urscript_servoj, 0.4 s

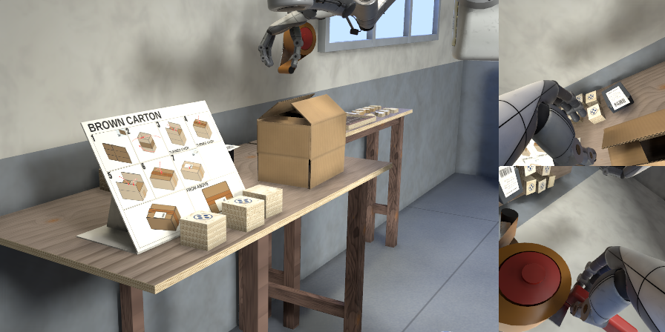R joints 92 89 -122 125 -38 -51 51, 652 -351 487, 88 -47 -8, 47 88 0, 16, tips 16 33 134, 25 66 135, 6 65 135, -11 63 132. L joints 79 32 -78 119 45 -97 105, 595 -33 356, 2 0 -100, -100 -7 -2, 53, tips 13 -16 134, 24 -86 136, 7 -85 136, -11 -86 132. Torso joints 842. Base. Camera 52 1675 485, 34 -91 -24, -94 -35 0
servoj([1.6127, 1.5590, -2.1323, 2.1893, -0.6619, -0.8981, 0.8869]) # right
rq_move(215) # right
set_thumb([0.016, 0.033, 0.134]) # right
set_index([0.025, 0.066, 0.135]) # right
set_middle([0.006, 0.065, 0.135]) # right
set_ring([-0.011, 0.063, 0.132]) # right
servoj([1.3858, 0.5636, -1.3616, 2.0793, 0.7785, -1.6897, 1.8339]) # left
rq_move(124) # left
set_thumb([0.013, -0.016, 0.134]) # left
set_index([0.024, -0.086, 0.136]) # left
set_middle([0.007, -0.085, 0.136]) # left
set_ring([-0.011, -0.086, 0.132]) # left
set_torso([0.842])
set_base([0.000, 0.000, 0.0000])

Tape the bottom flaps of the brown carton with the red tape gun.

servoj([1.4277, 1.5625, -2.1544, 2.2356, -0.9531, -0.9797, 0.9403]) # right
rq_move(252) # right
set_thumb([0.015, 0.062, 0.124]) # right
set_index([0.023, 0.051, 0.129]) # right
set_middle([0.006, 0.056, 0.131]) # right
set_ring([-0.011, 0.057, 0.130]) # right
servoj([1.2987, 0.6076, -1.4367, 2.1200, 0.6401, -1.4964, 1.6727]) # left
rq_move(44) # left
set_thumb([0.010, 0.001, 0.134]) # left
set_index([0.025, -0.103, 0.136]) # left
set_middle([0.007, -0.104, 0.136]) # left
set_ring([-0.011, -0.104, 0.132]) # left
set_base([0.000, 0.000, -0.0005])
